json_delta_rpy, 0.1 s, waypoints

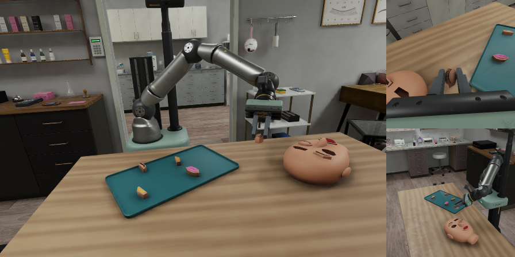R 539 402 120, 71 -41 -57, -49 -87 0, 23. Camera 1112 142 363, -94 9 -34, 12 99 -5

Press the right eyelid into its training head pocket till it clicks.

{"arm": {"position": {"x": 7.2, "y": 32.7, "z": 5.8}, "rotation": {"roll": 0.4, "pitch": 0.0, "yaw": 13.1}, "grip": 0.00}}
